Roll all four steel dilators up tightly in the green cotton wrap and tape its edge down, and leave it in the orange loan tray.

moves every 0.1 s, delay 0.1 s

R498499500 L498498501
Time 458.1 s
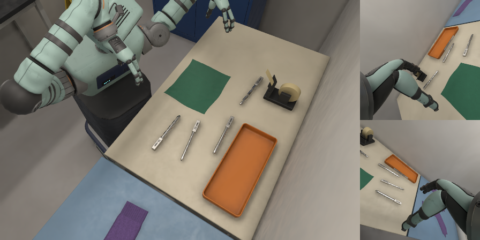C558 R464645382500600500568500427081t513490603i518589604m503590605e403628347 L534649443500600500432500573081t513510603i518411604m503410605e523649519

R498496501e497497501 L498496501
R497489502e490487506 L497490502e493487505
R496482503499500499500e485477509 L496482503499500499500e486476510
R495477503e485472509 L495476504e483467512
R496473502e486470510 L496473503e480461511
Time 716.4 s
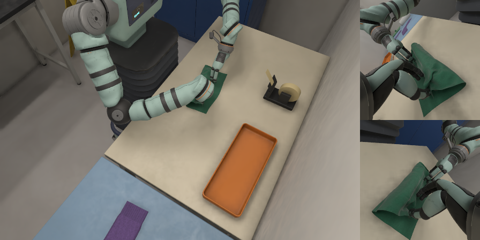C558 R527716410500600500544500590034t513516604i518563605m504563605e450687375 L540716440500600500537500593034t512484604i518437605m503437605e551672533

R504496488 L512497504
R502493484 L515493506
R499491481 L515491507
R497489481e500494493 L515489508
R497490483 L513489507
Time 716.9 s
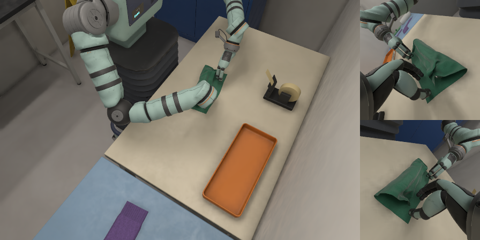C558 R529715403500600500544500590034t513516604i518563605m504563605e450684372 L546715442500600500537500593034t512484604i518437605m503437605e552669535

R498494490 L507493505
R499497497 L502497502
R499498500
hold
R498500500 L499500500
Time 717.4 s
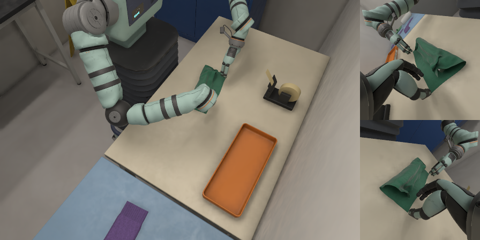C558 R528712398500600500544500590034t513516604i518563605m504563605e450683370 L550712444500600500537500593034t512484604i518437605m503437605e553666537

R497505500499500500500 L499505500
R496509500 L500510501
R497509500 L500510501
R498508500 L499508500
R499507500 L499507500
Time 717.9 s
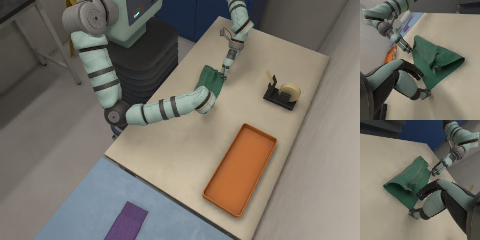C558 R527716398500600499544500590034t513516604i518563605m504563605e448684371 L550716444500600500537500593034t512484604i518437605m503437605e552668537

R499506501 L499506501
R499503501
hold
hold
R500500500t500503500i500498500m500498500 L499501499t500497500i500503500m500503500
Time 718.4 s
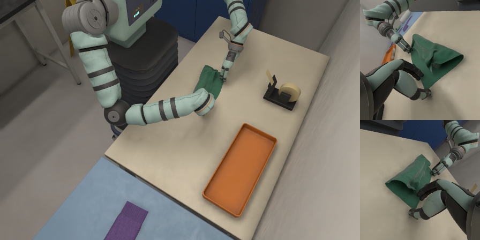C558 R527718398500600500544500590034t513516604i518563605m503562605e448685372 L550718444500600500537500593034t512484604i518437605m503438605e551669537

R500500501t500505500i500496500m500496500 Lt500495500i500505500m500505500
R500500502m500496500 L499501499
Rt500505500i500496500m500496500 L499501499t500496500i500505500m500505500
R500500501t500504500i500496500m500496500 L499501499t500496500i500505500m500505500
R500500502t500505500m500496500 L499501499i500505500m500505500
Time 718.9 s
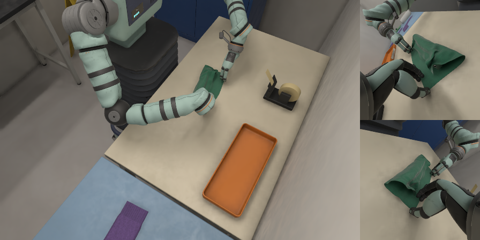C558 R527718399500600500544500590026t513520605i518559605m504558605e448685372 L550718443500600500537501593025t512480604i518442605m503443605e551670536

R500501502t500505500i500496500m500496500 L499501499t500497500i500505500m500505500
R500501502t500505500i500496500m500496500 Lt500496500i500505500m500505500
R500501502t500506499i500496500m500496500 L499501500i500506500m500505500
R501501503t500506499i500496500m500496500 L499501500t500496500i500506500m500505500
Rt500506499i500496500m500496500 L499501500t500496500i500506500m500505500
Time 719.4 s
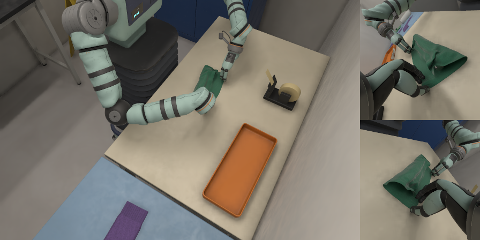C558 R528718400500600499544501590017t512524605i518554605m504552605e449685372 L549718442500600500537501593013t513475604i518447606m504451605e552670535

R500501502i500496500m500496500 L499501500t500496500i500507500m500505500
R500500502t500503500i500496500m500496500 L499502499t500496500i500507499m500505500
R500500502t500503500i500496500m500496500 Lt500496500i500508499m500505500
R500501502t500503500i500496500m500495500 L499502500t500496500i500502499m500505500
Rt500503500i500495500m500495500 L499502500t500496500m500505500
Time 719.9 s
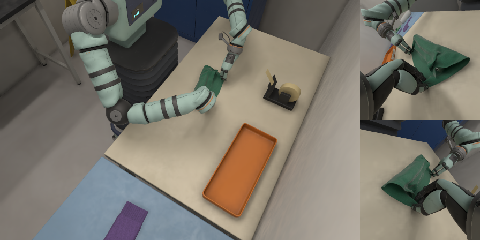C558 R528718401500600500544500590006t513529604i518549605m504547605e449685373 L549718441500600500537501593002t513470604i518453606m503457606e552670534

Rt500504500i500495500m500495500 Lt500496500
R499500500i500495500m500495500 L500501501t500495500
R498497500t500504500i500494499m500495500 L499497501t500494500
R497493501t500505500i500494499m500495500 L497493502t500494500
R496490502499500499500t500506500i500494498 L496491502499500498500t499493499
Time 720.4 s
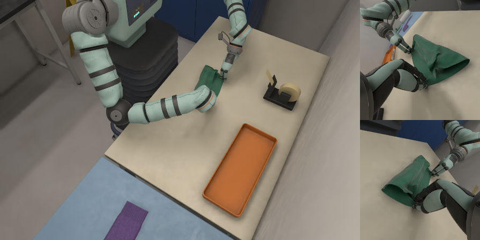C558 R528718401500600500544500590000t513532605i518544606m503541606e449685372 L549718441500600500537500593000t513466605i518453605m503460606e552669534

R494490503498500497500t500505499i500498499m500498499 L495490503498501496500t501483493i499511496m501507496
R494492503498500496500t502521492i498487495m501492496 L494491503498500496500t503467482i498523489m501512492
R495493502498500496500t505536481i496478488m502488492 L494493502498500496500t506458470i497531482m502516489
R495494502498500496500t507545470i495471481m502484489 L495494502499500496500t506459472m501512491
R496495502498500496500 L496495502499500496500m501510493e497503503
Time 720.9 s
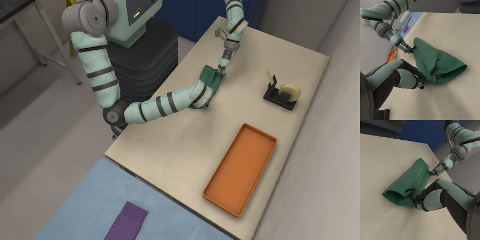C558 R526714402506600496544501590000t512534605i518540605m504539606e445685371 L546714442507600497538500593000t512459604i519452606m504469601e552669537

R497496501i495473482 Lt507464474m501506496
hold
hold
Li496530482
Lt509470477i496527483
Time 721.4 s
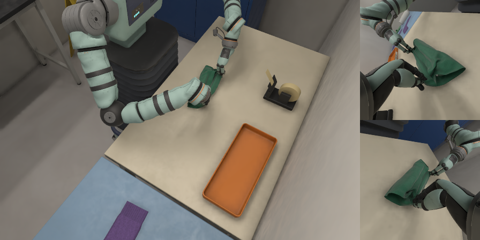C558 R525713403509599495544501590000t512537604i519541605m503540606e444686371 L546713443509599496537500593000t510452601i519456605m504469601e551669538

Rt508534475 Lt507479484i498517489
Rt507525481i496479486m501492495 Lt507480484
Rt507524482
Rt502487506i500506503m499507504 Lt503505502i500501500m499493502
Ri500506503m499510504 L499498500
hold
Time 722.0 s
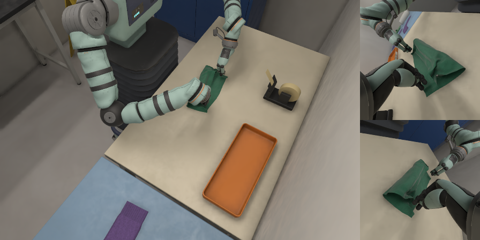C558 R525713403509599495544501590000t511547601i518539605m504532601e444686371 L546713443509599496537500593000t511447598i518462603m504468601e551669537

Rt502492503i500501500m499509503 Lt503497498i498508496m500497501
Rt501493503i500499498 Lt502498500i499507496m499497502
Rt501494504 Lt501501502i499504497m499496502
Ri500499497m499508503 Lt499508505i499498499m499494503
Rt501496503i501498498m499506503 Lt499513506i499494501m499493503
